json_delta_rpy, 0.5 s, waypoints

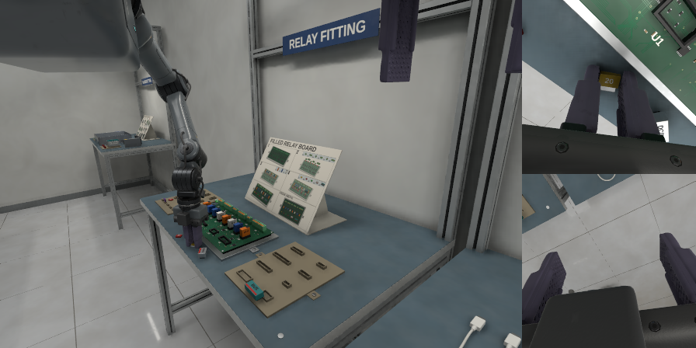R 329 -360 462, 0 0 -100, 0 -100 0, 94. L 160 278 7, 0 0 -100, 75 -66 0, 21. Base. Camera 115 -525 443, 31 91 -28, 94 -34 -4

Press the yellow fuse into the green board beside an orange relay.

{"left": {"position": {"x": -0.3, "y": -0.1, "z": 9.7}, "rotation": {"roll": 0.0, "pitch": 0.0, "yaw": 1.0}, "grip": 0.00}, "base": {"forward": 0.1, "left": -0.1, "turn_left": 0.0}}
